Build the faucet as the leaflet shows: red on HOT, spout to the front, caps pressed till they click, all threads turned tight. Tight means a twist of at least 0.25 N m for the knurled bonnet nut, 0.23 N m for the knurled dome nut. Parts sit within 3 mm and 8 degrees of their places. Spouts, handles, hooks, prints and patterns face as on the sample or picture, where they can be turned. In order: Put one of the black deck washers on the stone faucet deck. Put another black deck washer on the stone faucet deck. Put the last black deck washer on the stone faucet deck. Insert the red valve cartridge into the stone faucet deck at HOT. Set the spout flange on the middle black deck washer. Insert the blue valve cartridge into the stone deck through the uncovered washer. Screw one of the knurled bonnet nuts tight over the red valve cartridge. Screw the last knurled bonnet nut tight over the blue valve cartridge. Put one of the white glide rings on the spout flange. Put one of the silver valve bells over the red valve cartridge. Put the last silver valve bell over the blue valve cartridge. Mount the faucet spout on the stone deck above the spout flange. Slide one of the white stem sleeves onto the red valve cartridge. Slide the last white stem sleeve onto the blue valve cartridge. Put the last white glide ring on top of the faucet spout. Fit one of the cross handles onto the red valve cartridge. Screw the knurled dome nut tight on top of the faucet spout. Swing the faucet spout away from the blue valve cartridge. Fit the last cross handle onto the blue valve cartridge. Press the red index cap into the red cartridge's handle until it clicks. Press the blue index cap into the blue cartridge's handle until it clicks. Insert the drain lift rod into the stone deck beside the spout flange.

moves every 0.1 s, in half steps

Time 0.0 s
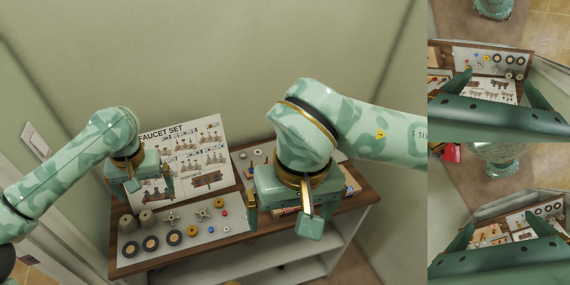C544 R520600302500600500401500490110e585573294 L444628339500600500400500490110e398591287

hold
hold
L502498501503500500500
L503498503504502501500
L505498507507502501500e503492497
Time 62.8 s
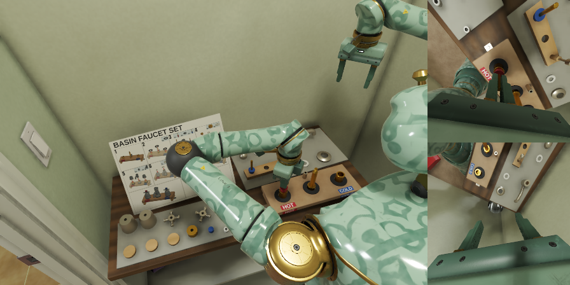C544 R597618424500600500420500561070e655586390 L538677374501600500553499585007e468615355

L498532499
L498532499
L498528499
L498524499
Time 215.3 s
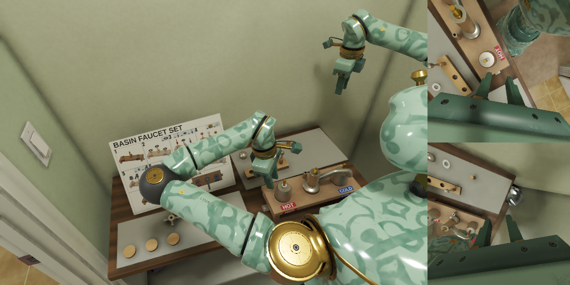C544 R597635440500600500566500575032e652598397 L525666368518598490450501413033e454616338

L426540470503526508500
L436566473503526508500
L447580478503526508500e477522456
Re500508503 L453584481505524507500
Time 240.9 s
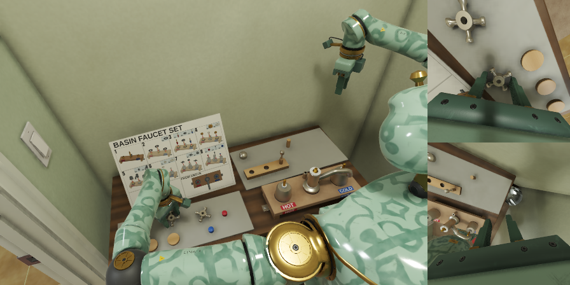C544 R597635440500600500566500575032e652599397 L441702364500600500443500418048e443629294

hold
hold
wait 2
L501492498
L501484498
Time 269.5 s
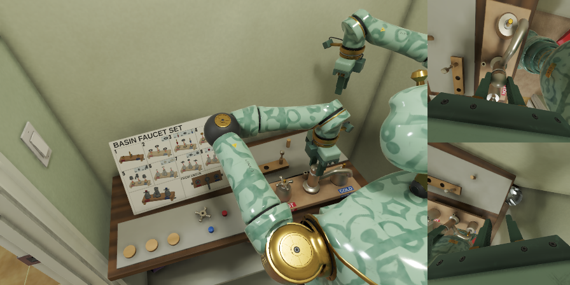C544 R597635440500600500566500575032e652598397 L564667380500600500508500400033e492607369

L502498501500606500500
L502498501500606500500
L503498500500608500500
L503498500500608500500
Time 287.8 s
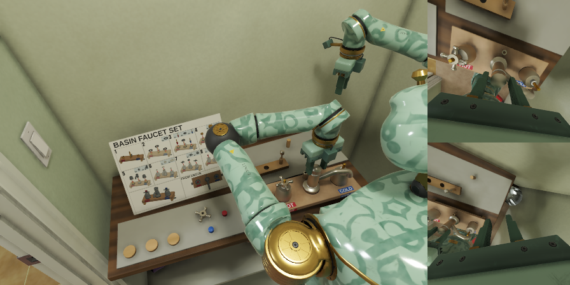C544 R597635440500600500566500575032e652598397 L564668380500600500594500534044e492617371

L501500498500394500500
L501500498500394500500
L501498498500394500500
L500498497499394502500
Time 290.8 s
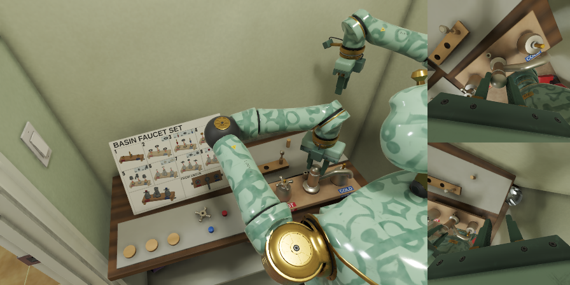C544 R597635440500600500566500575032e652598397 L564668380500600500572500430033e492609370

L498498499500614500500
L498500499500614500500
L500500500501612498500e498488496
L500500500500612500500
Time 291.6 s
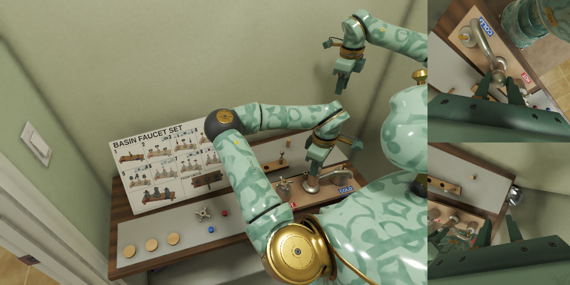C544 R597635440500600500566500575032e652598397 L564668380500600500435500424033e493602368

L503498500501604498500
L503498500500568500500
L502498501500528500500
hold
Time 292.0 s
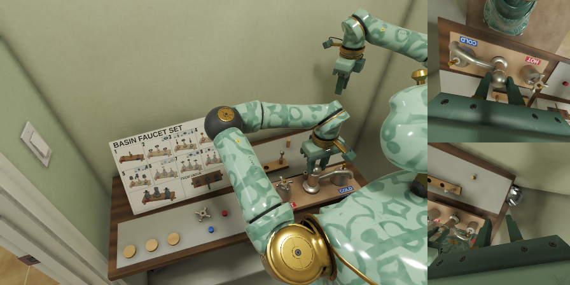C544 R597635440500600500566500575032e652598397 L564668380500600500404500473033e493601368

hold
L503500500501548498500
L503500500501586498500
L503500500500566500500
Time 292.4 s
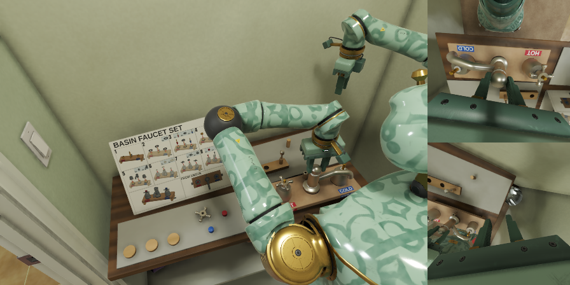C544 R597635440500600500566500575032e652598397 L564668380500600500400500494033e493600367

L501498498
hold
hold
L501498498501542498500
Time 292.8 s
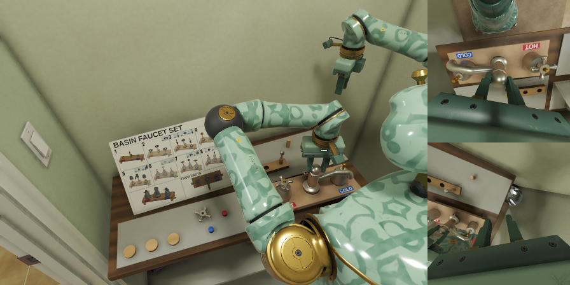C544 R597635440500600500566500575032e652598397 L564668380500600499401500513033e494599367

L501498498501578498500
L501500498500594500500
L501500498500588500500
L501500498501556498500
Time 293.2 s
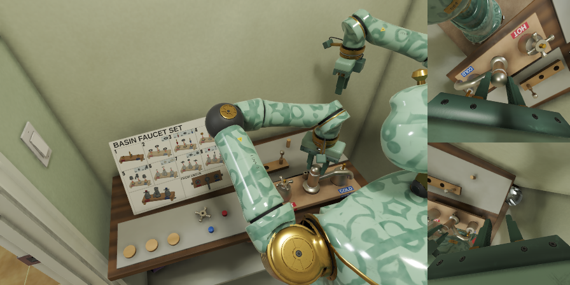C544 R597635440500600500566500575032e652598397 L564668380500600500424500565033e494598367

L500500497501524498500
hold
hold
L498500499499506502511
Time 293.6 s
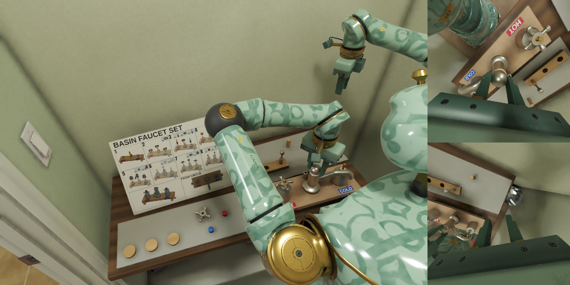C544 R598635440500600500566500575032e652598397 L564668380501600500430500571032e494598367

hold
hold
L501498498
L501498498500478500500
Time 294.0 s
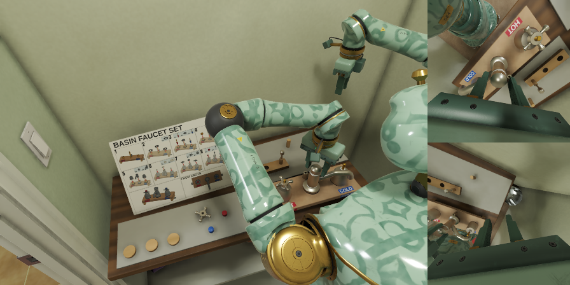C544 R597635440500600500566500575032e652598397 L564668380500600500431500573043e494598367

L500498500500434500500
L500500500500404500500
L500500497500394500500e495520506
L500500497500394500500
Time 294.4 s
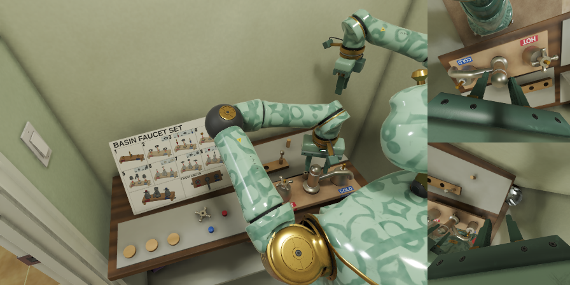C544 R597635440500600500566500575032e652598397 L564668380500600500402500520043e494600367

L500498500501394498500
L500498500500394500500
L501500498500394500500
L501500498500394500500
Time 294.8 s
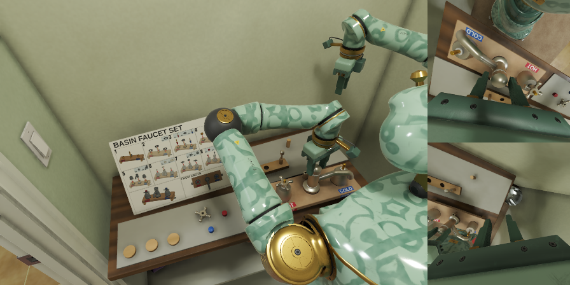C544 R597635440500600500566500575032e652599397 L564668380500600500417500444043e493603368

L500500497500394500500
L498498499500394500500
L498498499500394500500
L501500498500394500500
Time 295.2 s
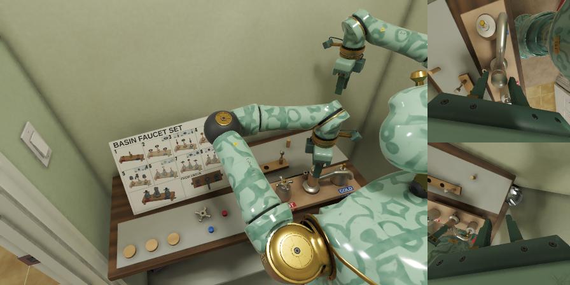C544 R597635440500600500566500575032e652599397 L564668380500600500482500402043e492605369

L501500498500394500500
L501500498500394500500
L498500499500394500500
L498500499500394500500
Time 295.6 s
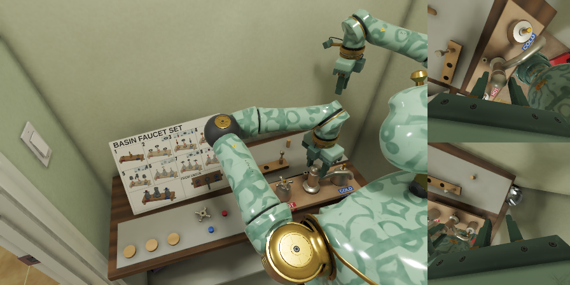C544 R597635440500600500566500575032e652599397 L564668380500600500549500413043e492609370

L500498500502394501500
L501500498500394500500e500526506
L501500498500394500500
L498500499500394500500
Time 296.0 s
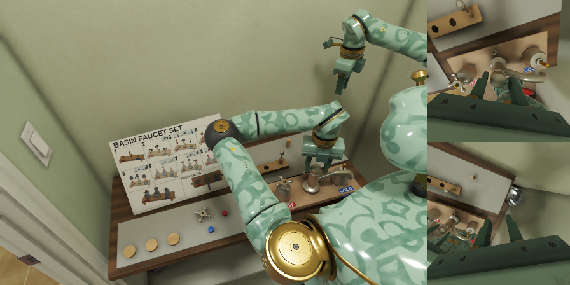C544 R597635440500600500566500575032e652598397 L564668380500600500599500484043e492614371

L498498499500394500500
L500500497500394500500
L501500498499394502500
L501500498499394502500
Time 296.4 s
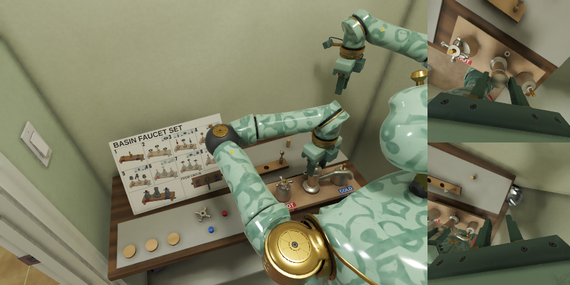C544 R597635440500600500566500575032e652599397 L564668380500600500580500560043e492619371

L501500498500394500500
L501492498500418500500
L498480499500460500500e504504501
L498472499
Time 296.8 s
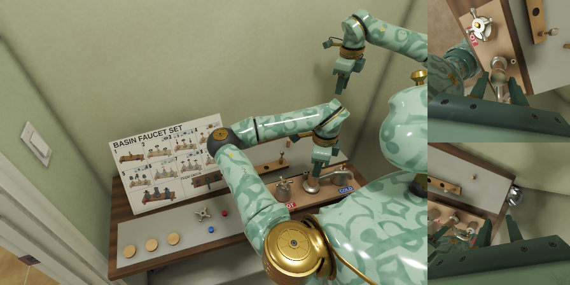C544 R597635440500600500566500575032e652598397 L564666380500600500535500594043e492622372

L500472497
L507478498500498500500
L520488499500494500500
L538498499500488500487
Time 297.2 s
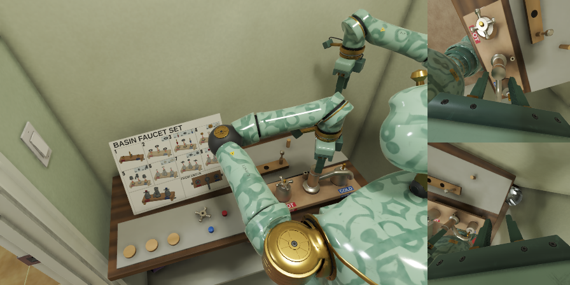C544 R597635440500600500566500575032e652598397 L565662380500600500533500594043e494619372

L558500497502480501500
L572500496502476501500
L578500496500474500500
L566502497500476500500
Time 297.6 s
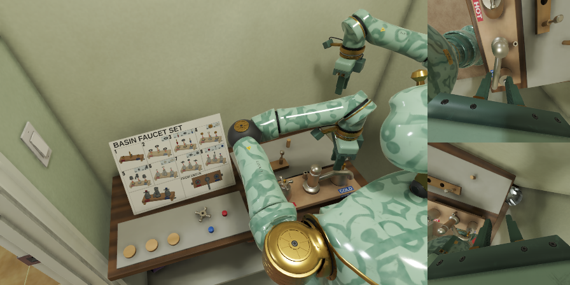C544 R598635440500600500566500575032e652598397 L580662380499600500516500599030e509620376

L546500495500484500500
L524502497501492498500
L510506498
L503510500
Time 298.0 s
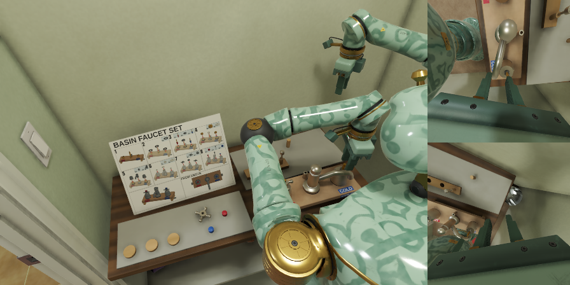C544 R597635440500600500566500575032e652598397 L586663379500600500508500600030e515621377

L500508500
L498506499
L498504499
hold
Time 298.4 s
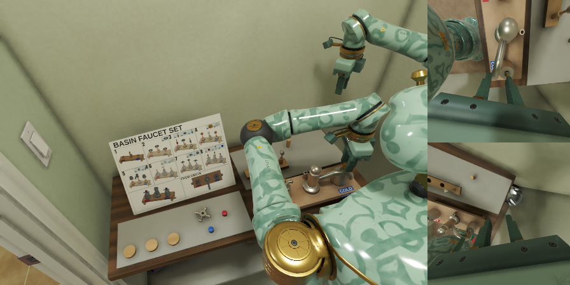C544 R597635440500600500566500575032e652598397 L587665379500600500508500600030e515622377

hold
L501500498
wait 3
L500506494
L501512490500502500500
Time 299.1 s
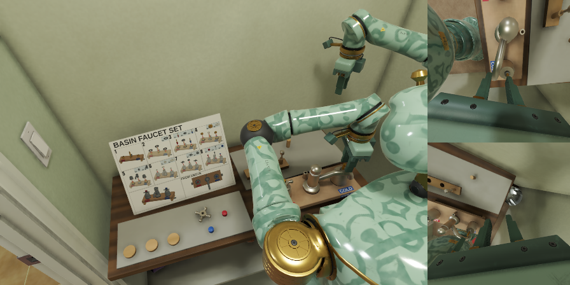C544 R597635440500600500566500575032e652598397 L587666379500600500508500600030e515622377

L502524489
L501532490500502500500
L500530494
L500520497
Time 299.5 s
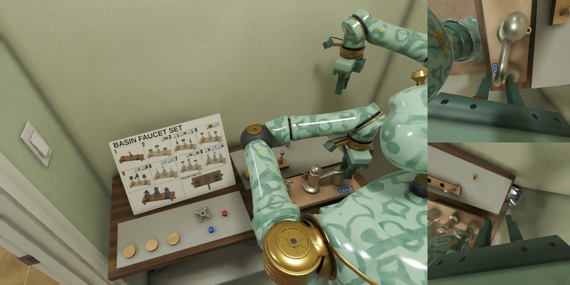C544 R597635440500600500566500575032e652598397 L587671377500600500510500600030e515626377

L501510498
hold
hold
hold
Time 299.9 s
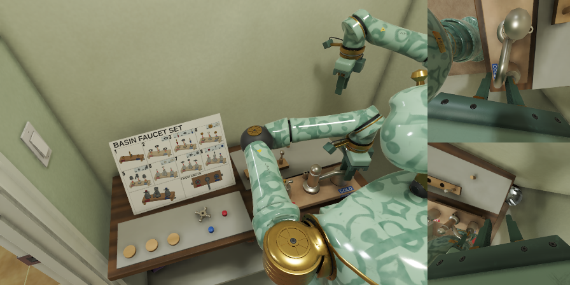C544 R597635440500600500566500575032e652598397 L587673377500600500510500600030e515627377

L498498496500506500500
L496498489500512500500
L496500480500522500500
L495500475500530500500
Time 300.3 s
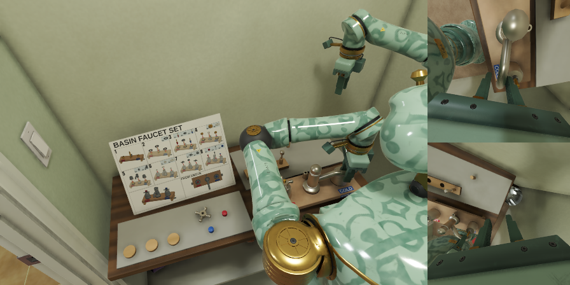C544 R597635440500600500566500575032e652598397 L586673375500600501522499598031e514627377

L492500467499536502500
L489500464499538502500
L486500464499540502500
L483500464497540500500
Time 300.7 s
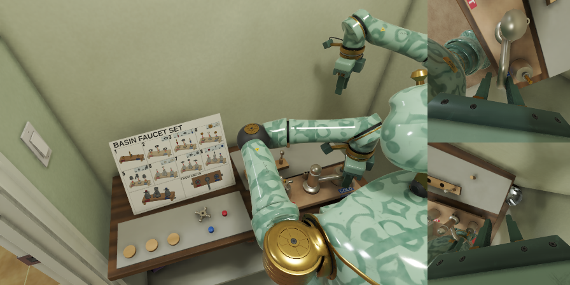C544 R598635440500600500566500575032e652598398 L585673370500600501544499590031e513625377

L482498466497540500500
L479498466499540502500
L478498468497540503500
L475498468497538503500
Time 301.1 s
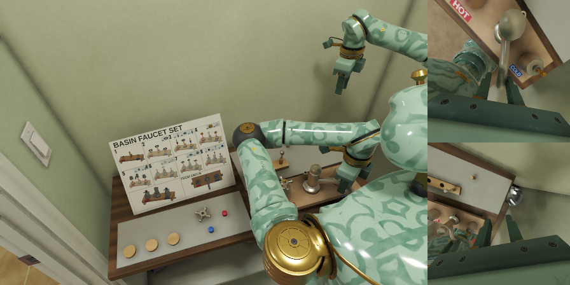C544 R598635440500600500566500575032e652598397 L581673365500600501571499571031e510624377

L472498471499538502500e481500497
L471498472499540502500
L470498474497540503500
L467498477497540503500
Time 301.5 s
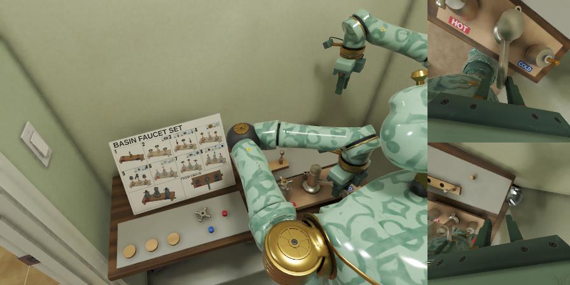C544 R598635440500600500566500575032e652599397 L576673361501600501588499548031e505623376

L466498478499540502500
L463498481499538502500
L462498483497538503500
L464498487497536503500
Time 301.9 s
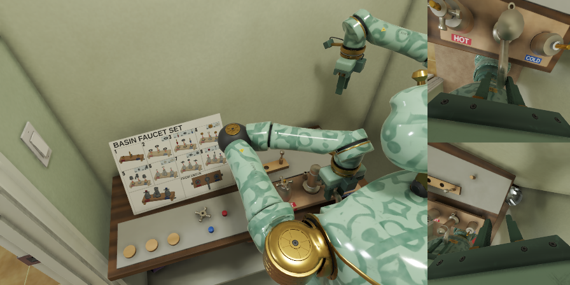C544 R598635440500600500566500575032e652599397 L570673358501600501598499522032e499621374

L469498489497526503500
L478498492499518504500
L482498493
hold
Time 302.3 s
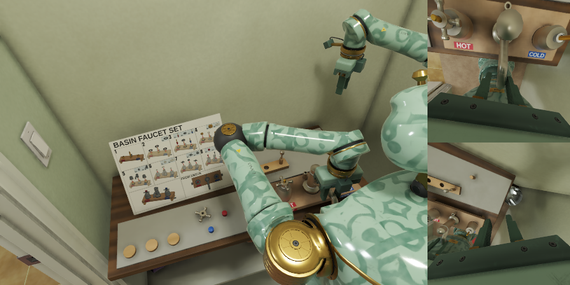C544 R598635440500600500566500575032e652599397 L568673357501600501599499511032e497620373

hold
hold
hold
hold
